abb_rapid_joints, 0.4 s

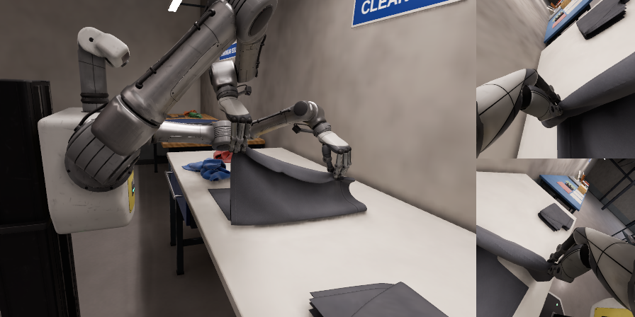R joints 136 39 -107 104 -56 102 -20, 430 -64 1052, 0 0 -100, 7 -100 0, 0, tips 16 38 135, 26 53 135, 2 52 136, -11 51 131. L joints 79 20 -40 64 80 -73 -26, 783 -59 946, 11 -8 -99, -25 96 -10, 0, tips 17 -40 135, 24 -56 136, 7 -55 137, -11 -52 132. Torso joints 573. Base. Camera 146 -828 1227, 33 91 -24, 94 -34 3
T_ROB_R: MoveAbsJ [136.2,39.4,-106.7,104.5,-56.4,101.9,-20.4], vmax, fine, tool0;
T_ROB_R: g_MoveTo 0.0;
T_ROB_R: Set_thumb [16.5,38.1,134.5];
T_ROB_R: Set_index [26.3,53.0,135.4];
T_ROB_R: Set_middle [2.5,52.4,136.0];
T_ROB_R: Set_ring [-11.3,50.5,131.2];
T_ROB_L: MoveAbsJ [79.5,20.4,-40.1,64.4,79.7,-72.5,-25.9], vmax, fine, tool0;
T_ROB_L: g_MoveTo 0.0;
T_ROB_L: Set_thumb [16.7,-40.2,135.5];
T_ROB_L: Set_index [24.1,-55.6,135.9];
T_ROB_L: Set_middle [7.2,-54.8,136.9];
T_ROB_L: Set_ring [-11.0,-52.0,131.7];
Set_torso [573.5];
Set_base [0.0,0.0,0.0];

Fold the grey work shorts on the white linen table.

T_ROB_R: MoveAbsJ [136.2,39.8,-106.7,104.8,-56.5,101.8,-20.4], vmax, fine, tool0;
T_ROB_R: Set_thumb [20.2,70.4,120.7];
T_ROB_R: Set_index [19.9,36.0,127.7];
T_ROB_R: Set_middle [5.2,41.7,130.3];
T_ROB_R: Set_ring [-11.1,51.6,131.6];
T_ROB_L: MoveAbsJ [79.6,20.2,-40.2,64.4,79.6,-72.5,-25.8], vmax, fine, tool0;
T_ROB_L: Set_thumb [18.8,-58.8,129.3];
T_ROB_L: Set_index [22.5,-46.5,132.4];
T_ROB_L: Set_middle [6.3,-47.4,133.2];
T_ROB_L: Set_ring [-11.0,-51.9,131.7];
Set_base [-0.9,81.3,0.0];
